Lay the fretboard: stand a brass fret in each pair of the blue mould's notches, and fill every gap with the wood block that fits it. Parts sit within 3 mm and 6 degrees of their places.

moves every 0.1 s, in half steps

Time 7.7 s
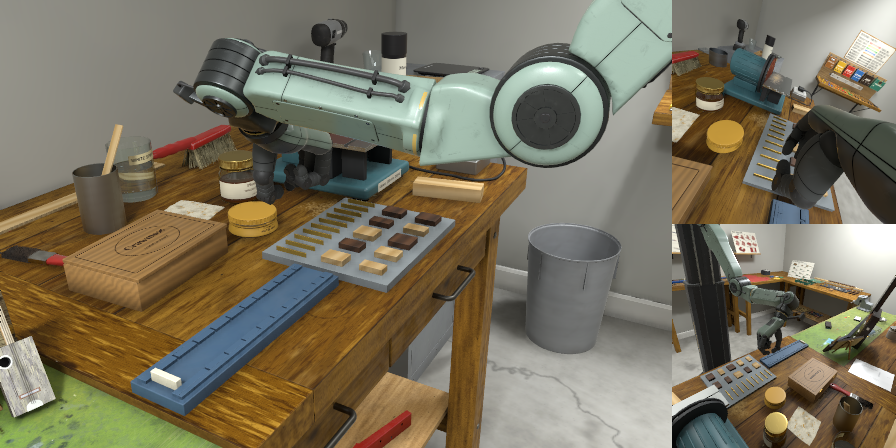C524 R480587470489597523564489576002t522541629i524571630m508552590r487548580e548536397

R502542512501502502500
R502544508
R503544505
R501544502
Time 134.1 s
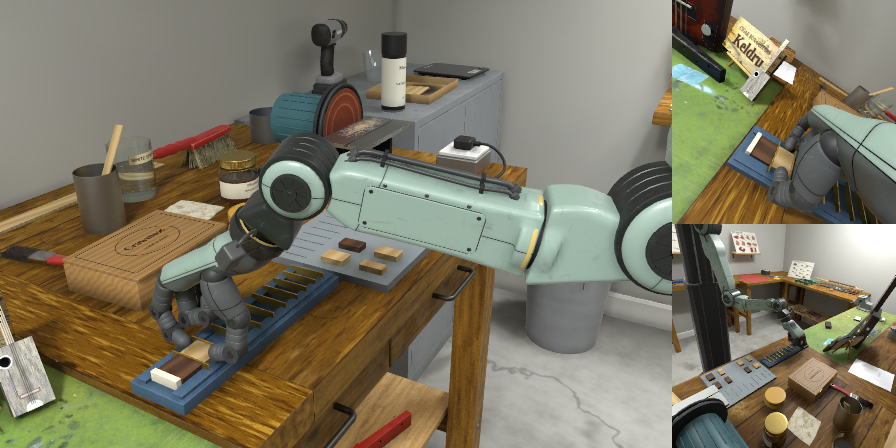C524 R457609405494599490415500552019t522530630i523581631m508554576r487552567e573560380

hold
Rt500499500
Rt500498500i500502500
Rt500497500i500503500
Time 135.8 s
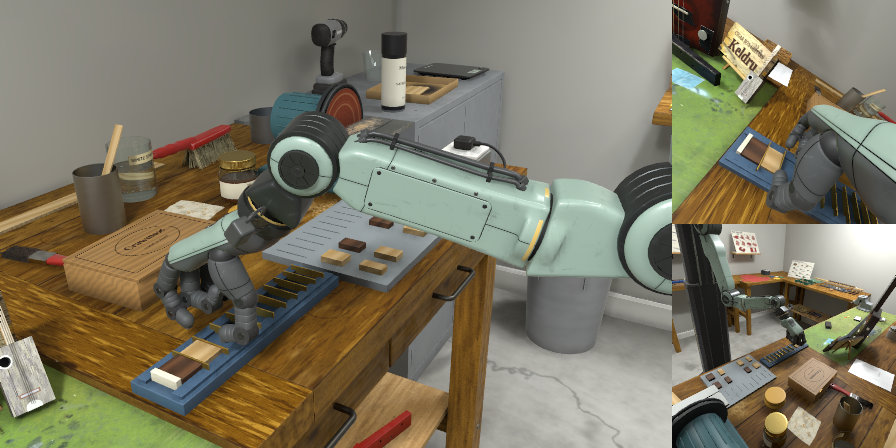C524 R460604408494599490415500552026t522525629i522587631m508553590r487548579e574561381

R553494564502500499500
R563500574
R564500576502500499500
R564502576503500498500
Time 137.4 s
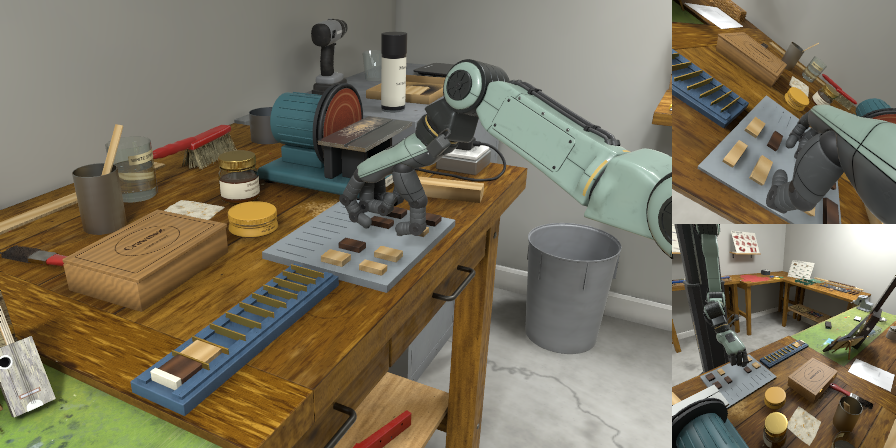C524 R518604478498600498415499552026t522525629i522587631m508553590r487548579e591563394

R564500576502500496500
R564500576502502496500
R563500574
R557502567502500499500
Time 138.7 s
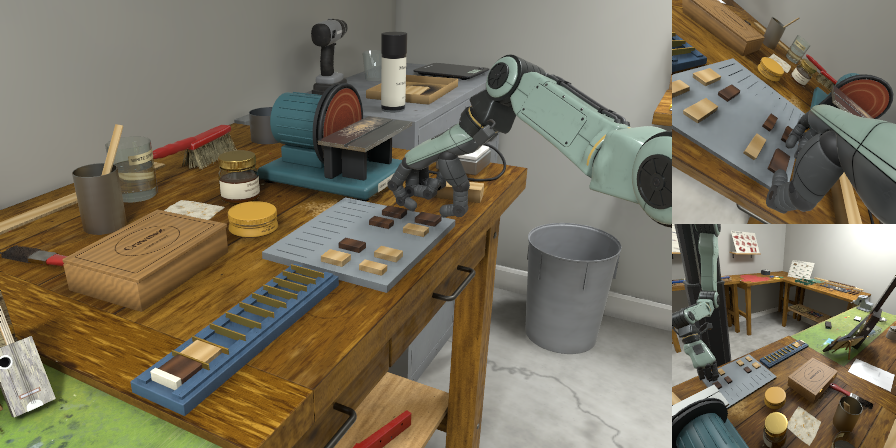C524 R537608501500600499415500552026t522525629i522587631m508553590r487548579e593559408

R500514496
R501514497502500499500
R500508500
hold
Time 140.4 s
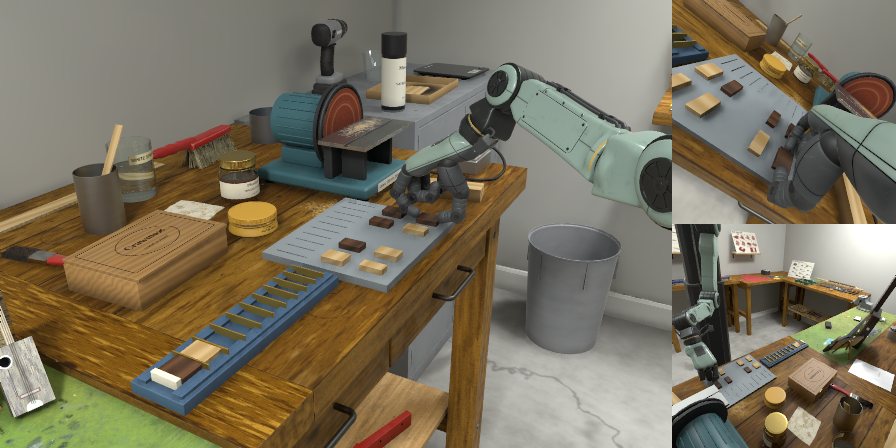C524 R538611500500600501415500552018t523530629i523581631m508552583r487549574e593559407

R499480498
R497468495t500508497i501491497m500501497r500501497
R489462485
R466470462498500501500t500509496i502490496m500501497r500501498
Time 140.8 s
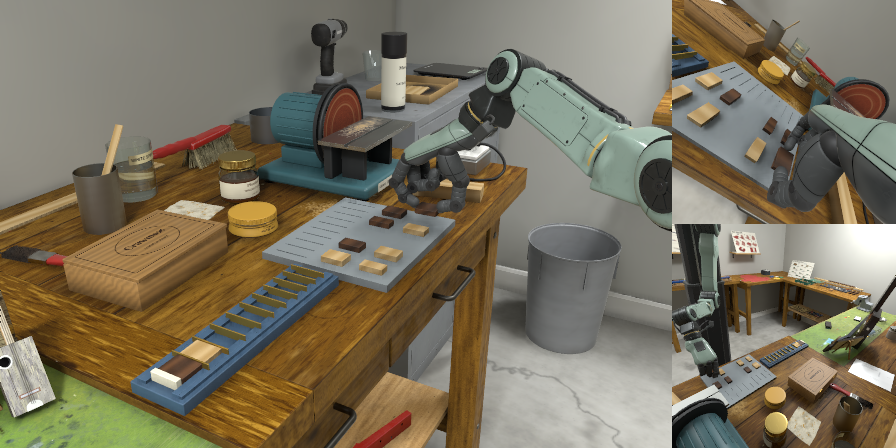C524 R537605500500600501415500552018t523530629i523581631m508553580r487550570e593559407

R445486437
R436498424498500501500m500501498r500501498
R431500420497500502500
R430500418
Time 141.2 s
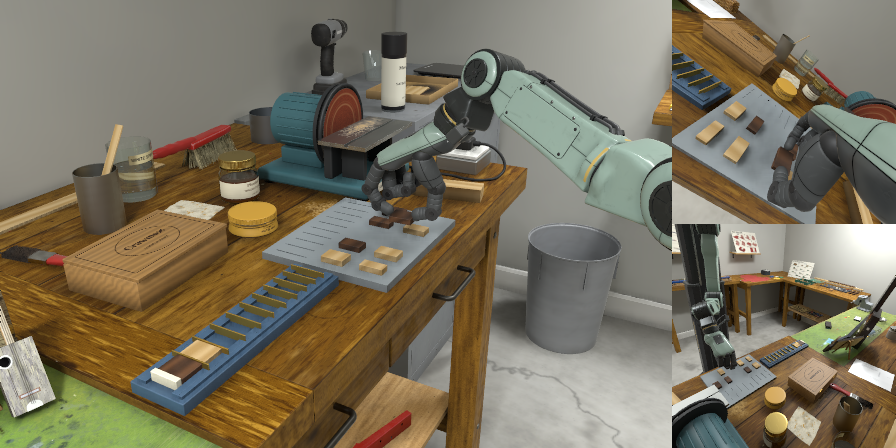C524 R523602483499600499415500553019t522530629i523581631m508554577r487552568e592562398

R431500420497500502500
R431502420495500503500
R431502420
R431500420497500502500
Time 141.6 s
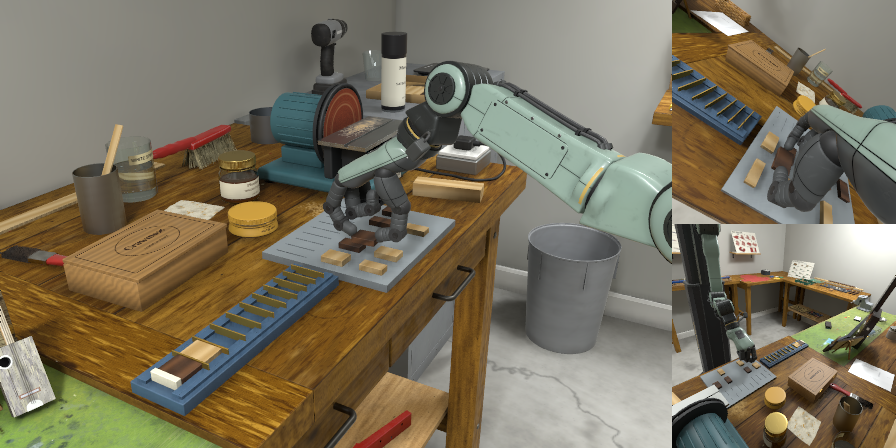C524 R507603465499600497415500553019t523530629i523581631m508554577r487552568e590563390

R431500420496500505500
R433500419
R433500419497498502500
R430500418495498503500
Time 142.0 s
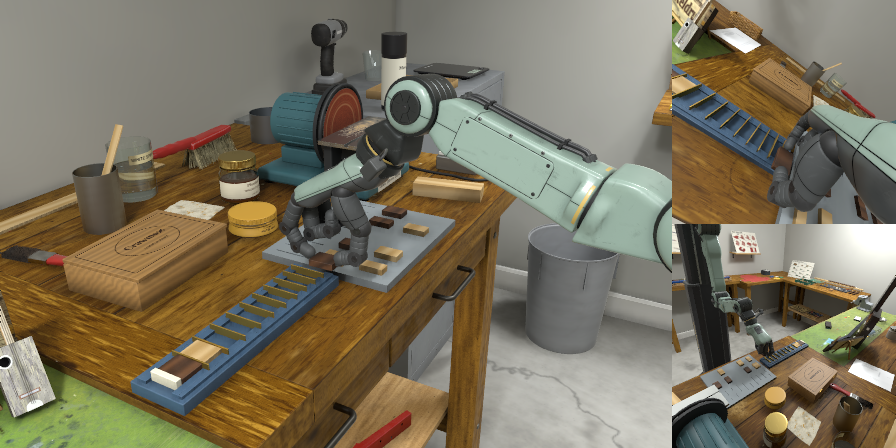C524 R492603447497600495415500553019t523530629i523581631m508554576r487552568e588563386

R428502419
R431502420497500502500
R431500420
R431500420498500504500
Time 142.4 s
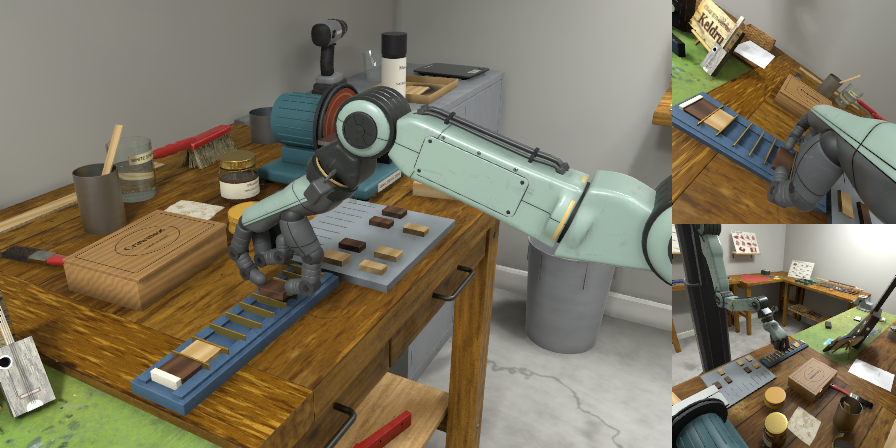C524 R476603428496600493415501553019t523530629i523581631m508554576r487552568e582563384

R434500420
R443502433
R457502449
R475508468
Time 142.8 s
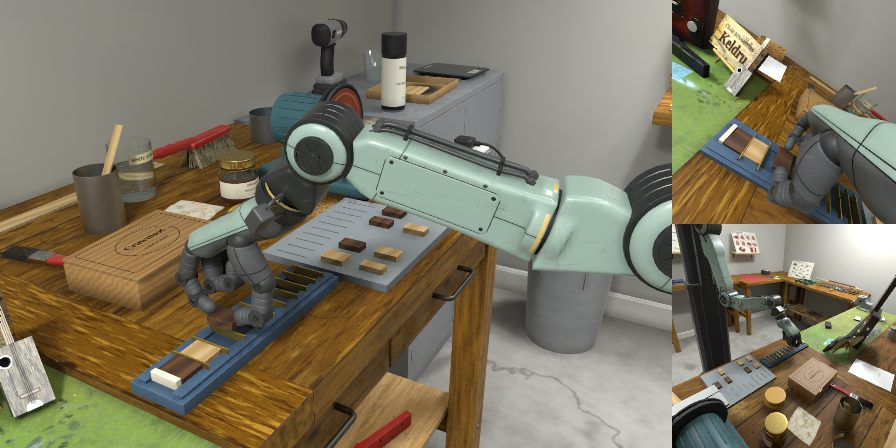C524 R463604413495600492415500553019t523530629i523581631m508554576r487552568e576561382

R488512486
R496512498
R500508500
hold
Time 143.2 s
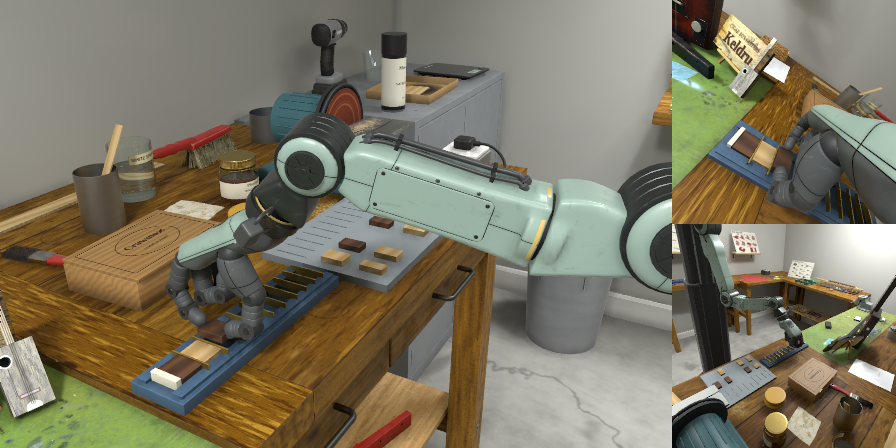C524 R462606412495600492415500553019t523530629i523581631m508554576r487552568e575561381

hold
R500500500
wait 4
R503500501
hold
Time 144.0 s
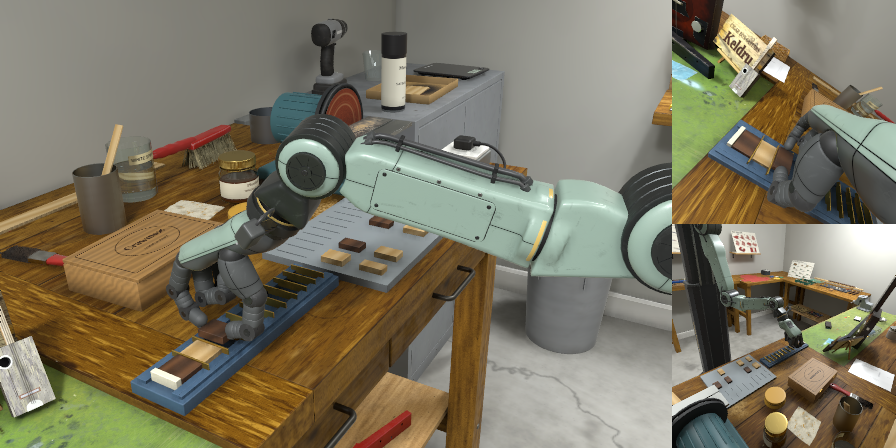C524 R462606412495600492415500553019t523530629i523581631m508554576r487552568e575561381

hold
hold
R500498500495502503500
R500498500491504505500
R503502501
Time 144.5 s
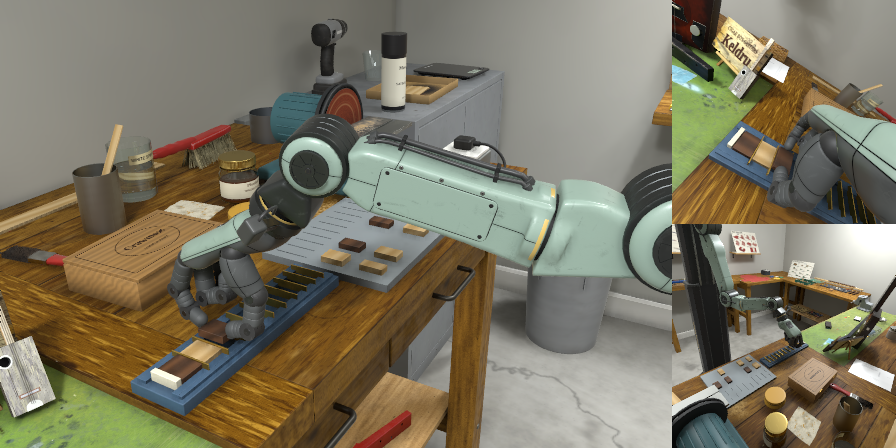C524 R462606411493599489416500554019t523530629i523581631m508554576r487552568e576561381

R503506501
R502506503498500501500
R503504505499500498500
R499506503506500487500
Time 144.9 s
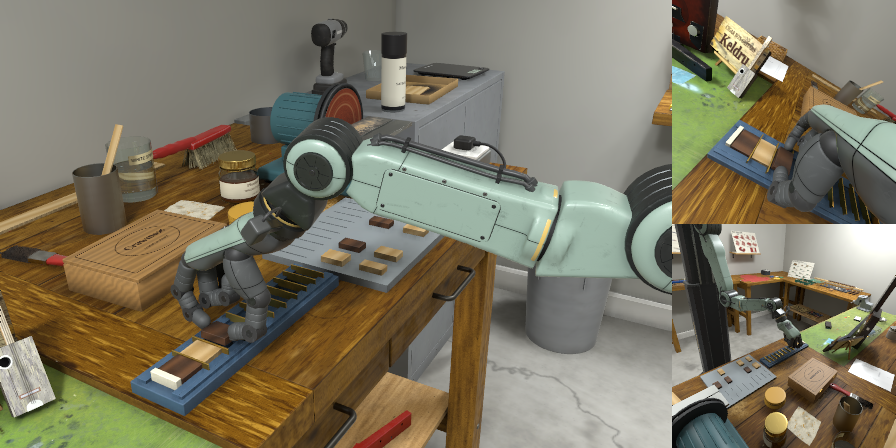C524 R463607412493599488416501554019t523530629i523581631m508554576r487552568e576561382

R495510499510500478500
R495508499506500483500
R494504501504500495500
R498504501506500506500
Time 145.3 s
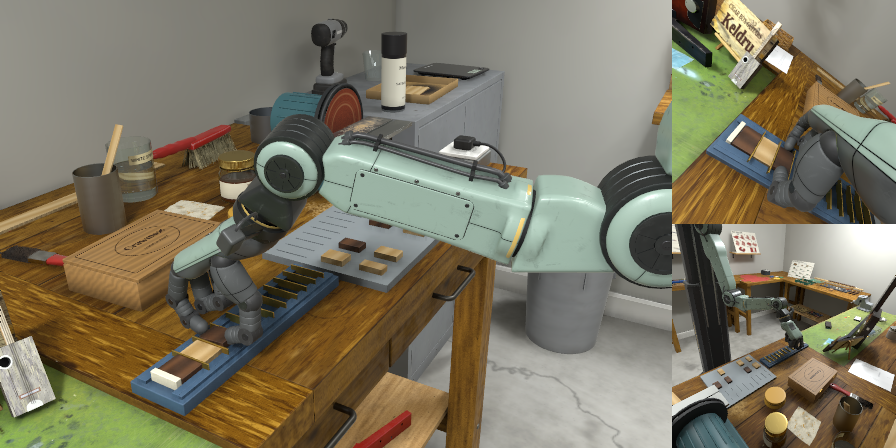C524 R462609412503600493416507554019t523530629i523581631m508554576r487552568e571559382

R503506498507500512500
R503504498505500509500
hold
Rt501508497i502489495m500500499
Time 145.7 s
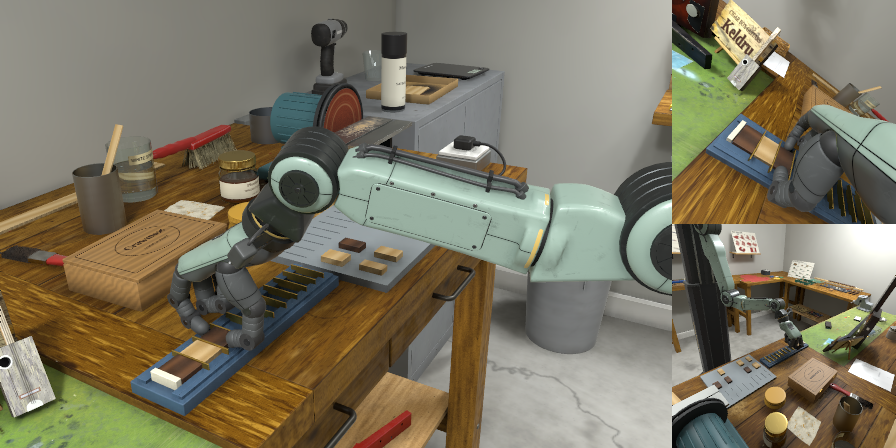C524 R462609412498600497416500554019t523530629i523581631m508554576r487552568e574561381

hold
Rt501506498i501491496
Rt500502499i500497499
Rt499500500i499500500m500500501
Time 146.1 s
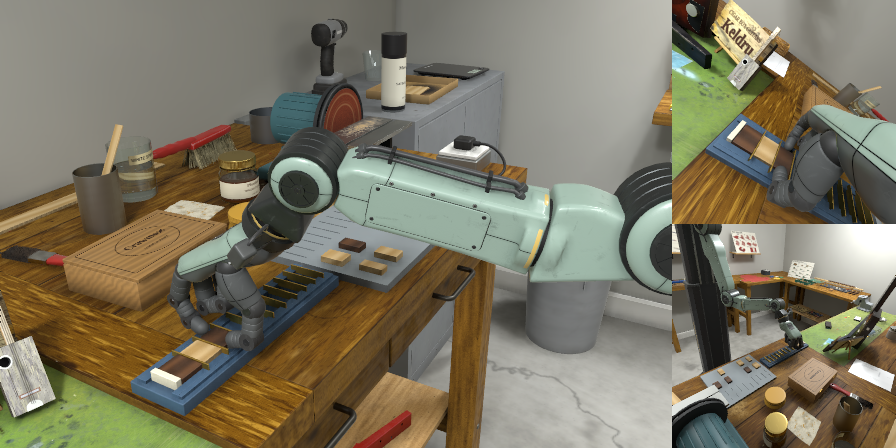C524 R462609412498600496416500554019t523530629i523581631m508554576r487552568e574561381

Rt499499500i500501500
Ri500502500
Rt500498500
Rt500496500i500504500
Ri499504500m500499505r500498505
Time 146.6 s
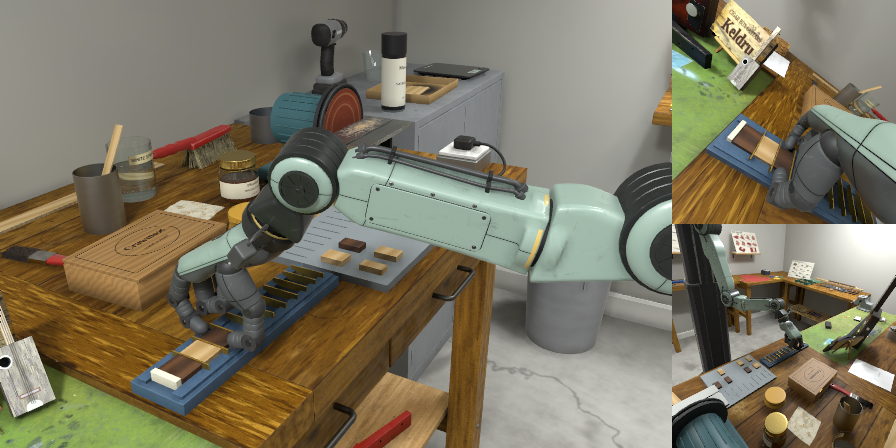C524 R462609412498600496416500554023t522527629i523584631m508554577r487552568e574561381

Rm500498509r500497507
Rm500498509r500497508
Ri500500499m500500507r500499506
Rr500500505
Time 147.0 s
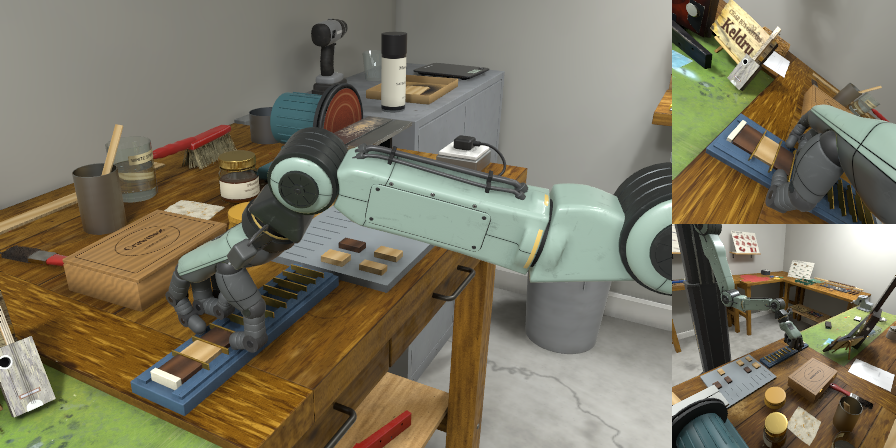C524 R462610412498600496416500554025t522525629i522587631m508552587r487548577e574561381

Rm500500502
R500496500t500501499m500500501
R500492500
R500486500m500500501
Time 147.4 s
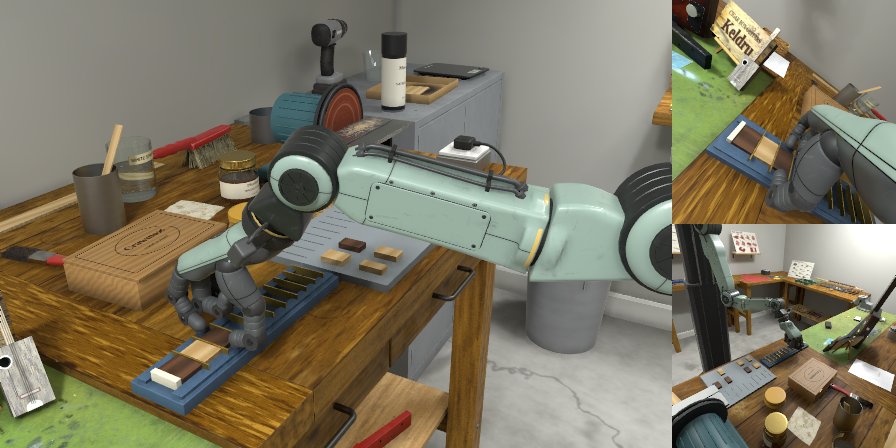C524 R462609412498600496416500554025t522526629i522586630m508552589r487548579e574561381

R501480502
R508478514
R520480530
R534488552
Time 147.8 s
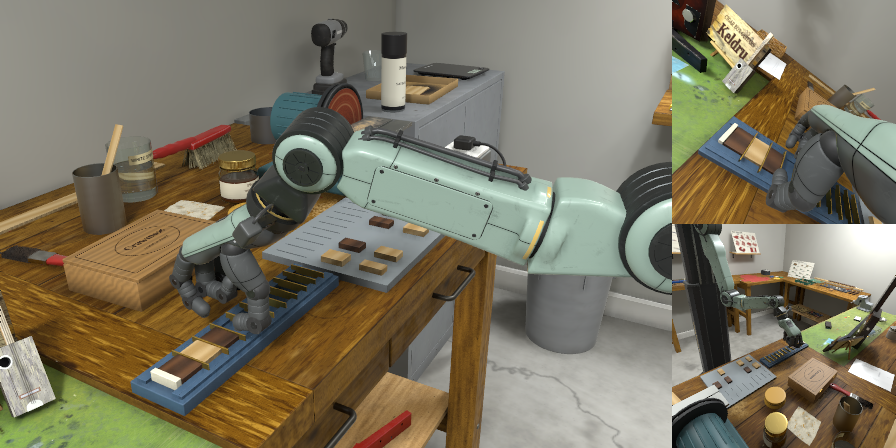C524 R464604415498600497416500554024t522526628i522586630m508552590r487548579e575561381

R547496570502498499500
R552498579
R553500580502500499500
R552502579502500496500
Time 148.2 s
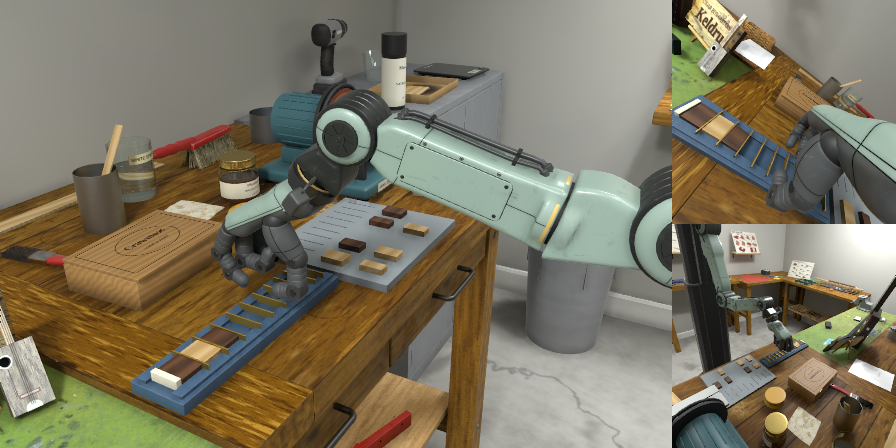C524 R475604432498600497416500554024t522526628i522586630m508552590r487548579e581562385

R552500579
R550498580502500499500
R550500580503500498500
R552500579
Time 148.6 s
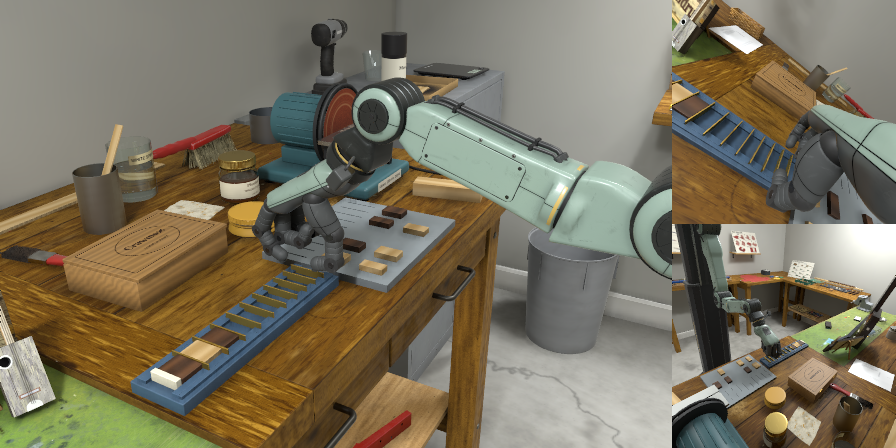C524 R487604450499600499415500553024t522526628i522586630m508552590r487548579e583562389

R551500577
R543502567502500499500
R534508552
R521514532
